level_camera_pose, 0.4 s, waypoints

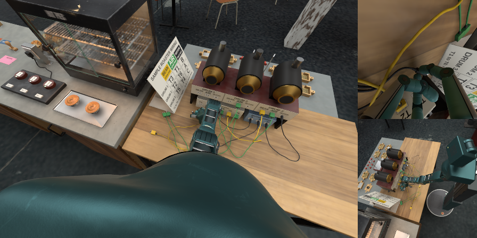R 107 827 500, -41 74 54, -45 -67 59, 20, tips 0 29 104, 12 7 149, -11 6 148. Base. Head 19 60. Camera 851, 0 87 50, 100 0 0
R527707375459574554455433559020t500500500i500500500m500500500 B500500500 E500500

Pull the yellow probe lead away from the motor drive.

R527709375460574554456433560006i486492490m514492490
